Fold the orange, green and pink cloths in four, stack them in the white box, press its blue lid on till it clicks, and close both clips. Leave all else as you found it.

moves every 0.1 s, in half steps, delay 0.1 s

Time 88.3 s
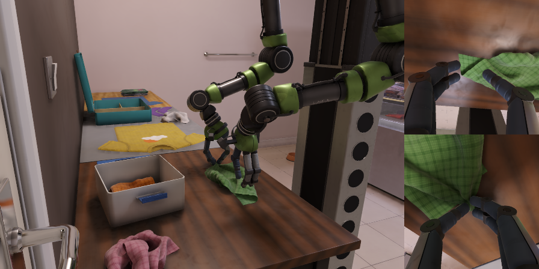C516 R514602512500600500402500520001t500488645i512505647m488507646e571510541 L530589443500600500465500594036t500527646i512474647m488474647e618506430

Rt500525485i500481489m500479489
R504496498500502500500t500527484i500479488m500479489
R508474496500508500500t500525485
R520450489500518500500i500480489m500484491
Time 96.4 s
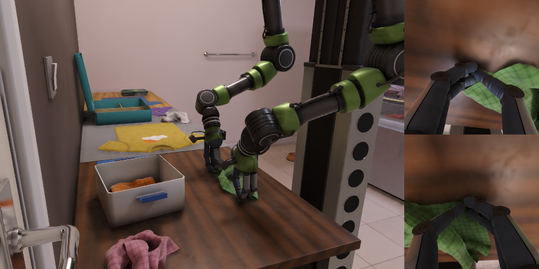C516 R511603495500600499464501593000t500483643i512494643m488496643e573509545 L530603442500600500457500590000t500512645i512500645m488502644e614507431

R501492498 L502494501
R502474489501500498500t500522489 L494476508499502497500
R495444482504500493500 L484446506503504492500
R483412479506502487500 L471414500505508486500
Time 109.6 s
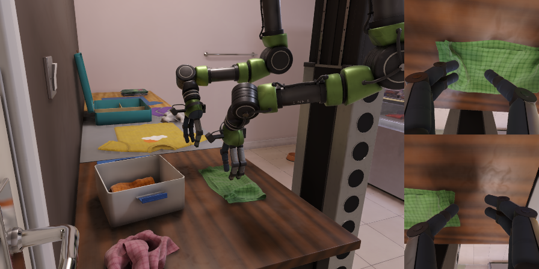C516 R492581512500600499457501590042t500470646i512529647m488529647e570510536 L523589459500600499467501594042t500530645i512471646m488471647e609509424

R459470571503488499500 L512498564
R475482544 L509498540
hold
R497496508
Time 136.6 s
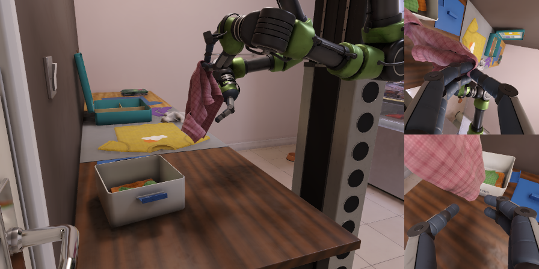C516 R508553481454559434418500557041t500471646i512528647m488528647e600497544 L505509456454557568467418547000t500505645i512493646m488494647e615506441

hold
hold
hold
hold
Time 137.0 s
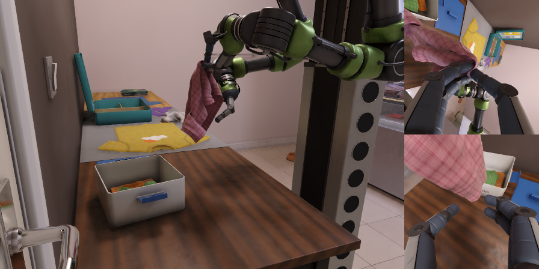C516 R508553481454559434418500557041t500471646i512528647m488528647e600497544 L505509456454557568467418547000t500505645i512493646m488494647e615506441

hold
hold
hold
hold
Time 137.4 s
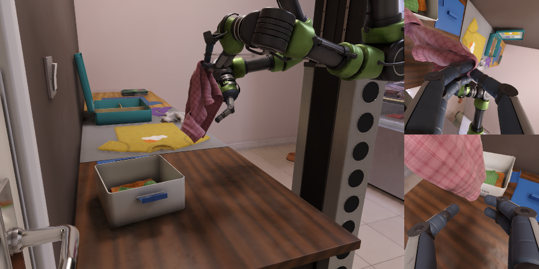C516 R508553481454559434418500557041t500471646i512528647m488528647e600497544 L505509456454557568467418547000t500505645i512493646m488494647e615506441

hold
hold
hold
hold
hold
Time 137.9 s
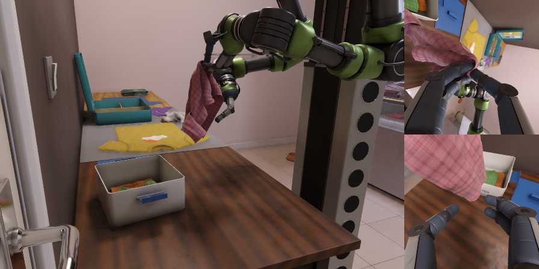C516 R508553481454559434418500557041t500471646i512528647m488528647e600497544 L505509456454557568467418547000t500505645i512493646m488494647e615506441

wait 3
R493502481t500497500i500503500m500503500
R487508462
R480516448i500502500
R475524447
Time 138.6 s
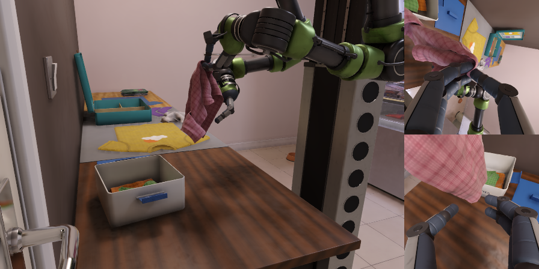C516 R506554477454559434418500557045t500468646i512531647m488530647e596499549 L505509456454557568467418547000t500505645i512493646m488494647e615506441

R474530453
R476530460
R485520473
R493510486
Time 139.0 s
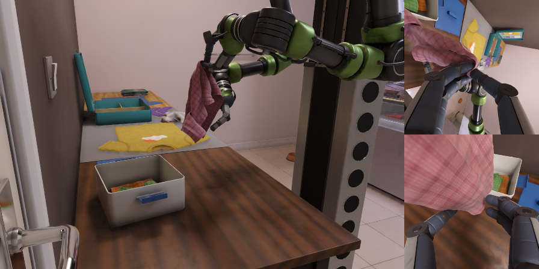C516 R502558470454559434418500557046t500468646i512531647m488531647e588502552 L505509456454557568467418547000t500505645i512493646m488494647e615506441

hold
hold
hold
hold
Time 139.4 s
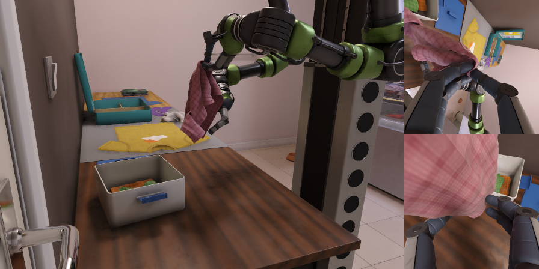C516 R502559468454559434418500557046t500468646i512531647m488531647e587503552 L505509456454557568467418547000t500505645i512493646m488494647e615506441

hold
Rt500505500i500495500m500495500
R500500500
Rt500505500i500494500m500495500
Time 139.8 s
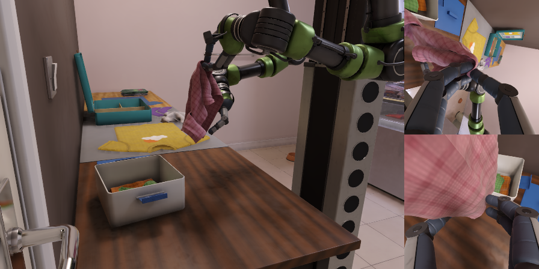C516 R502559468454559434418500557042t500470646i512529647m488529647e587503552 L505509456454557568467418547000t500505645i512493646m488494647e615506441

Rt500505500i500494500m500495500
Rt500505500i500494500m500495500
Rt500505500i500494500m500495500
Rt500505500i500494500m500495500
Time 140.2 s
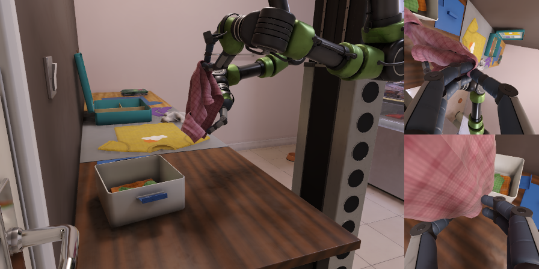C516 R502559468454559434418500557029t500476646i512522647m488523647e587503552 L505509456454557568467418547000t500505645i512493646m488494647e615506441

Rt500505500i500494500m500495500
Rt500505500i500494500m500495500
Rt500505500i500494500m500495500
Rt500505500i500494500m500495500
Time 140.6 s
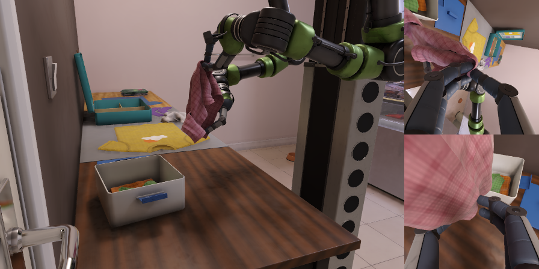C516 R502559468454559434418500557017t500482646i512515647m488517647e587503552 L505509456454557568467418547000t500505645i512493646m488494647e615506441

Rt500505500i500494500m500495500
Rt500505500i500494500m500495500
Rt500505500i500494500m500495500
Rt500505500i500494500m500495500
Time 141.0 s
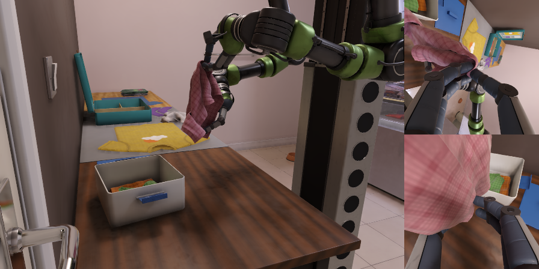C516 R502559468454559434418500557005t500488646i512508647m488512647e587503552 L505509456454557568467418547000t500505645i512493646m488494647e615506441

Rt500505500i500494500m500494500
Rt500505500i500494500m500494500
Rt500505500m500494500
Rt500507499m500494499
